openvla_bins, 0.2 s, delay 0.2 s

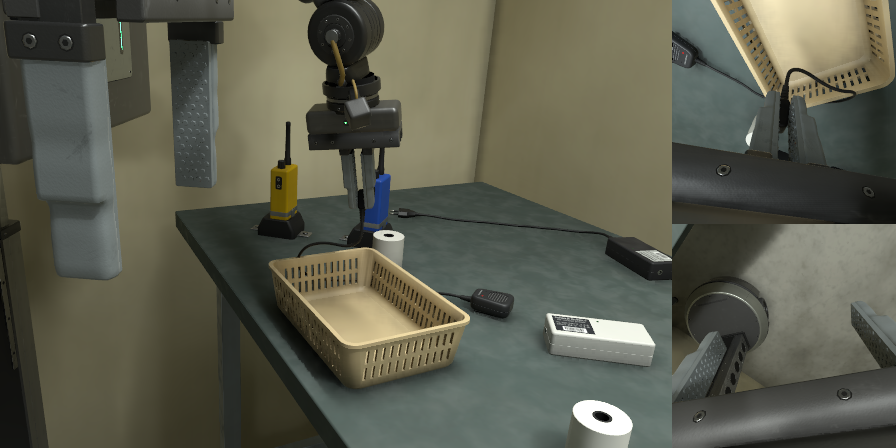R -80 -13 265, -4 94 33, -9 32 -94, 110. L 33 -34 781, 10 90 42, -98 1 21, 9. Base. Camera 387, 4 -94 -33

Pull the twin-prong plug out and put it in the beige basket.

128 128 128 128 128 128 255 125 135 121 112 108 123 0 128 128 128
